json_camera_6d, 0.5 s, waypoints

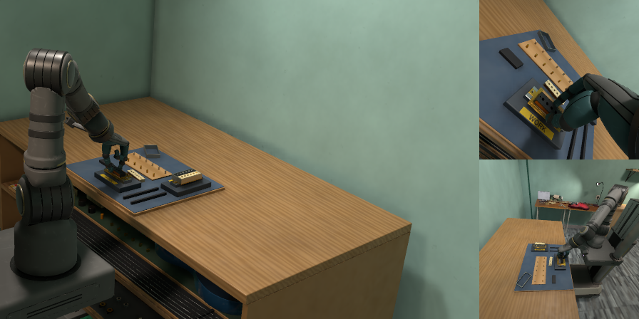R -326 20 1917, -8 91 40, 73 -22 65, 8, tips 13 24 104, 13 53 106, 5 37 53. Base. Camera 843, 10 -92 -38
{"arm": {"position": [-0.326, 0.020, 1.917], "rotation": [-0.681, -0.339, 0.649, 0.728, -0.219, 0.650], "gripper": 0.008, "thumb": [0.013, 0.024, 0.104], "index": [0.013, 0.053, 0.106], "middle": [0.005, 0.037, 0.053]}, "base": [0.000, 0.000, 0.000]}

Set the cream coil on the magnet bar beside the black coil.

{"arm": {"position": [-0.317, 0.002, 1.917], "rotation": [-0.844, -0.279, 0.459, 0.530, -0.290, 0.797], "gripper": 0.037, "thumb": [0.013, 0.003, 0.104], "index": [0.013, 0.075, 0.105], "middle": [0.005, 0.037, 0.058]}, "base": [0.000, 0.000, -0.001]}
